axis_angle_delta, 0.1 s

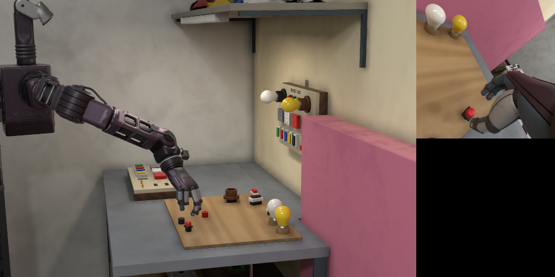R 391 -571 74, -1 0 -100, 31 -95 0, 42, tips 13 12 105, 20 67 105, 5 67 105, -8 34 56, -18 33 50. Base. Camera -164 -2043 564, 38 91 -18, 92 -39 -2

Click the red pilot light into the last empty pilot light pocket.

position: 0.0 0.0 0.0; rotation: -0.89 -0.17 -0.42 0.4; gripper: 4.2; thumb: 0.0 0.0 -0.1; middle: 0.0 0.0 0.0; little: 0.0 0.0 0.0
base: 0.0 0.0 0.0
